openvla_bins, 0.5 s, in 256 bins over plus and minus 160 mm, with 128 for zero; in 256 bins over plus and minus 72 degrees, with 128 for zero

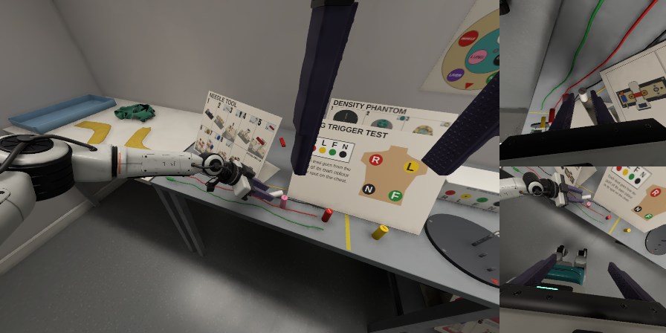R 119 -8 162, 0 75 66, 100 0 0, 128. L 66 97 616, 68 40 62, -29 -63 73, 39. Base. Head 0 41. Camera 513, 0 -75 -66

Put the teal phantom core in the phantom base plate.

128 128 128 128 128 128 255 134 135 137 128 128 128 79 128 128 128 128 128
